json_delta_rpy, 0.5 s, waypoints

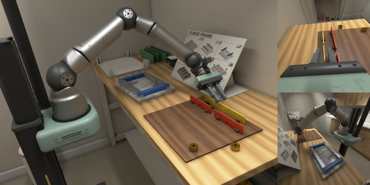R 622 -246 68, -1 -84 -55, -100 1 0, 26. Camera 32 -884 513, 31 85 -42, 91 -39 -12

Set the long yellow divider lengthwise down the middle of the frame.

{"arm": {"position": {"x": -0.4, "y": -15.2, "z": -28.4}, "rotation": {"roll": 0.0, "pitch": 0.0, "yaw": 0.1}}}
